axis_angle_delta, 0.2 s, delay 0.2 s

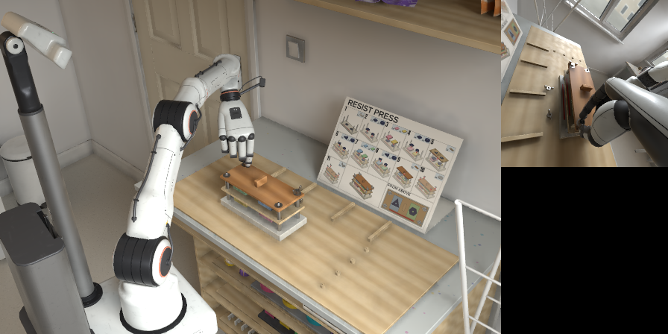R 566 305 144, 1 0 -100, -41 -91 0, 3, tips 11 48 175, 24 82 178, 9 62 99, -14 58 89, -30 56 80. Base. Camera -289 -1033 1185, 45 69 -56, 82 -58 -5

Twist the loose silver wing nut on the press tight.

position: 0.1 0.0 0.1; rotation: -0.02 -0.01 1.00 16.5; gripper: 0.6; thumb: 1.1 -0.2 0.2; index: -0.2 0.5 0.1; middle: 0.0 -0.1 0.6; ring: 0.0 0.0 0.3; little: 0.1 -0.2 0.3
